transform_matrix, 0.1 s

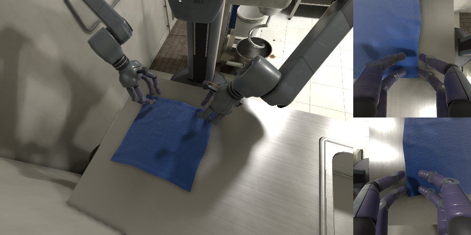R 605 -30 938, 1 42 -91, 100 -1 1, 30, tips 22 -25 176, 22 25 176, -22 24 176, -22 -24 176. L 605 218 938, 0 -42 -91, -100 1 0, 29, tips 22 24 176, 22 -24 176, -22 -24 175, -22 24 176. Camera 926 269 1508, -39 -24 -89, -35 93 -10
right matrix: 0.004 1.000 0.009 0.605 0.908 -0.007 0.419 -0.030 0.419 0.006 -0.908 0.938; gripper: 0.030; thumb: 0.022 -0.025 0.176; index: 0.022 0.025 0.176; middle: -0.022 0.024 0.176; ring: -0.022 -0.024 0.176
left matrix: -0.012 -1.000 -0.003 0.605 -0.905 0.012 -0.425 0.218 0.425 -0.002 -0.905 0.938; gripper: 0.029; thumb: 0.022 0.024 0.176; index: 0.022 -0.024 0.176; middle: -0.022 -0.024 0.175; ring: -0.022 0.024 0.176

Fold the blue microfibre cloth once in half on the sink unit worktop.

right matrix: 0.007 1.000 0.002 0.604 0.908 -0.007 0.418 -0.030 0.418 -0.001 -0.908 0.934; gripper: 0.026; thumb: 0.022 -0.022 0.176; index: 0.022 0.022 0.176; middle: -0.022 0.022 0.176; ring: -0.022 -0.022 0.176
left matrix: -0.009 -1.000 -0.008 0.605 -0.905 0.012 -0.425 0.219 0.425 0.003 -0.905 0.935; gripper: 0.026; thumb: 0.022 0.021 0.176; index: 0.022 -0.021 0.176; middle: -0.022 -0.023 0.176; ring: -0.022 0.021 0.176
